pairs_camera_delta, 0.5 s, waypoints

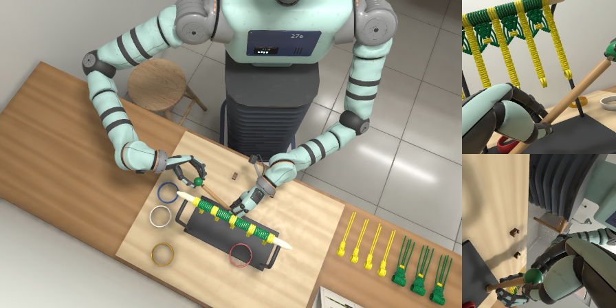R -99 78 969, 59 77 24, 67 -64 38, 20, tips 13 22 105, 17 55 105, 3 54 104. L 1 170 1006, -68 44 59, 25 -62 74, 7, tips 13 -31 104, 18 -50 106, 4 -51 105. Base. Camera 1895, 0 -30 -95

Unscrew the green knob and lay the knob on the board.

R: position x=-10 y=-10 z=-4 rotation rx=+1.1 ry=+1.4 rz=+0.9 grip=-15 thumb thumb_x=+0 thumb_y=+7 thumb_z=-1 index index_x=+0 index_y=-5 index_z=-1 middle middle_x=+0 middle_y=-1 middle_z=+0 | L: position x=+0 y=+0 z=+0 grip=-7 thumb thumb_x=+1 thumb_y=-15 thumb_z=-6 index index_x=-2 index_y=+8 index_z=-3 middle middle_x=+0 middle_y=+5 middle_z=-2 | base forward=+0 left=+0 turn_left=+0.0
